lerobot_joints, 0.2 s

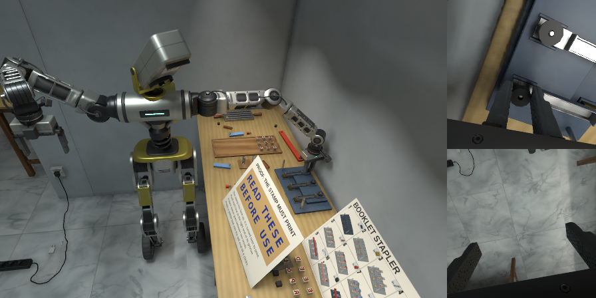R joints 3 124 20 112 130 -96 29, 317 -340 421, 0 0 -100, 0 100 0, 110. L joints 83 99 -125 53 120 -58 136, 144 734 58, 0 0 -100, 20 -98 0, 24. Torso joints 464. Base. Camera 1096 109 1009, -77 14 -63, 15 99 4
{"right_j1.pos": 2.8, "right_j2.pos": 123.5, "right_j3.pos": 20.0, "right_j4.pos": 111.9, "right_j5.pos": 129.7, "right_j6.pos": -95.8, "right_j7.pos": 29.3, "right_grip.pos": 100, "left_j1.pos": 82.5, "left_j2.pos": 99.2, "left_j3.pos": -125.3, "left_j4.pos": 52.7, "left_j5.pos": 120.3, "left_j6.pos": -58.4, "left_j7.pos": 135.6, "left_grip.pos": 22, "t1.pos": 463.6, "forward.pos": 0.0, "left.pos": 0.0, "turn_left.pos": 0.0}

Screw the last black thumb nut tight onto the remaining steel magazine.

{"right_j1.pos": 2.7, "right_j2.pos": 123.6, "right_j3.pos": 20.1, "right_j4.pos": 111.9, "right_j5.pos": 129.8, "right_j6.pos": -95.7, "right_j7.pos": 29.3, "right_grip.pos": 100, "left_j1.pos": 82.5, "left_j2.pos": 98.4, "left_j3.pos": -127.0, "left_j4.pos": 51.9, "left_j5.pos": 122.2, "left_j6.pos": -57.6, "left_j7.pos": 134.8, "left_grip.pos": 17, "t1.pos": 463.6, "forward.pos": 0.0, "left.pos": 0.0, "turn_left.pos": 0.0}
